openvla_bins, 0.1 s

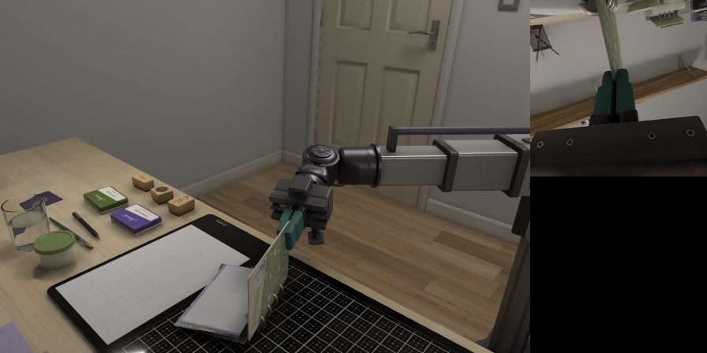R 34 92 659, -37 61 -70, 92 17 -34, 2. Base. Camera 468, 1 -91 -42

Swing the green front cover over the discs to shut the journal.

122 131 122 128 127 127 0 128 128 128
